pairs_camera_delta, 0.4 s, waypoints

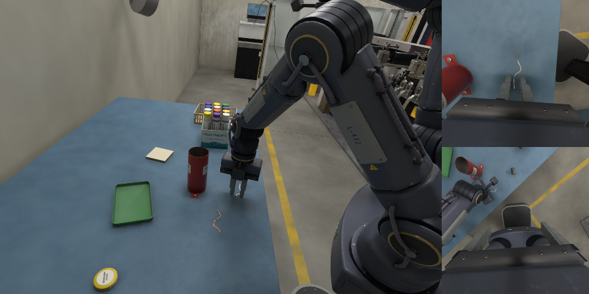R 240 -197 635, -9 86 49, 63 -34 70, 110. L 50 137 746, -9 86 50, 96 21 -20, 19. Camera 504, 9 -86 -50

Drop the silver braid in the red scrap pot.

R: rotation rx=+0.0 ry=+0.0 rz=+0.1 | L: position x=-1 y=+8 z=+4 rotation rx=+0.0 ry=+0.0 rz=+0.1
